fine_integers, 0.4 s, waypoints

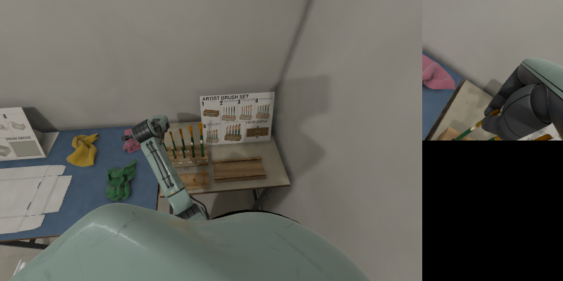R 338 576 981, 11 7 -99, 74 66 13, 0, tips 19 46 149, 22 64 151, 8 53 79, -13 50 71. Base. Head 40 54. Camera 86 47 1677, 45 37 -81, 64 -77 0
33822,57590,98062,12649,27950,1640,0,1911,4630,14851,2206,6418,15056,816,5321,7949,-1317,4974,7078,0,0,0,6918,9511

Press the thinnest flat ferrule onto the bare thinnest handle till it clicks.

33578,57541,97501,12651,27965,1600,62,2211,5230,14651,2308,5732,14838,816,5321,7849,-1314,4977,7070,-2,-6,-13,6895,9512
